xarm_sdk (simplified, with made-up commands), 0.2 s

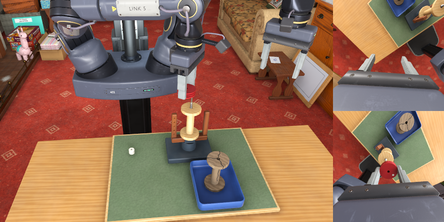R 473 150 246, 0 0 -100, 83 -55 0, 47. L 471 401 292, 0 -1 -100, -69 -72 1, 76. Base. Camera 1091 20 642, -80 10 -60, 12 99 0
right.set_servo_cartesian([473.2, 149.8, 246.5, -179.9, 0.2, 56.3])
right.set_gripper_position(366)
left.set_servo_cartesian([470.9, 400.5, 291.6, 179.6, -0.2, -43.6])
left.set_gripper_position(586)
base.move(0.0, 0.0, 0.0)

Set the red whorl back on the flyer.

right.set_servo_cartesian([473.3, 165.9, 242.4, -179.7, -0.1, 58.7])
right.set_gripper_position(291)
left.set_servo_cartesian([470.8, 416.1, 293.1, 179.8, 0.0, -43.6])
base.move(0.1, -0.1, 0.0)
